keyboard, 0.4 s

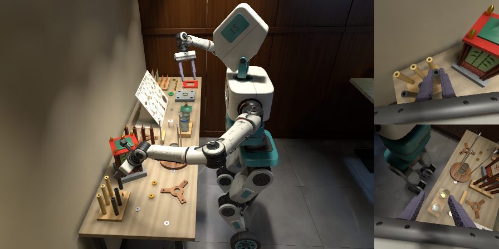R -9 692 1535, 15 87 -48, -95 0 -30, 66. L -356 893 905, -60 76 24, 37 0 93, 18. Base. Camera 1060, -2 56 83, 100 3 0

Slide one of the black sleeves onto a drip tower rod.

L> d15 r87 w24 e15 x9
